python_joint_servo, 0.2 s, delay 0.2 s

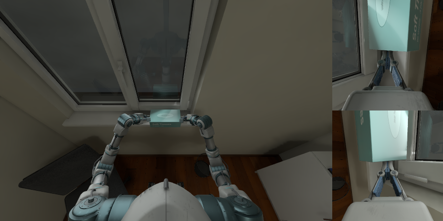R joints 30 15 -13 116 -145 89 -71, 558 -125 356, 62 43 -65, 71 2 70, 0. L joints 33 25 -19 114 43 -82 114, 567 137 353, 61 -45 -65, -72 2 -69, 0. Torso joints 449. Base. Head 0 50. Camera 68 0 1028, 64 0 -77, 0 -100 0
right.servo_j([0.517, 0.268, -0.235, 2.028, -2.526, 1.555, -1.242])
right.gripper.move(0.000)
left.servo_j([0.571, 0.435, -0.339, 1.986, 0.752, -1.432, 1.996])
left.gripper.move(0.000)
torso.move(0.449)
base.move(0.000, 0.000, 0.000)
head.move(-0.001, 0.872)

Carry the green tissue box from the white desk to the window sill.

right.servo_j([0.558, 0.242, -0.262, 1.857, -2.539, 1.436, -1.309])
left.servo_j([0.610, 0.400, -0.357, 1.812, 0.751, -1.333, 1.902])
head.move(0.001, 0.872)
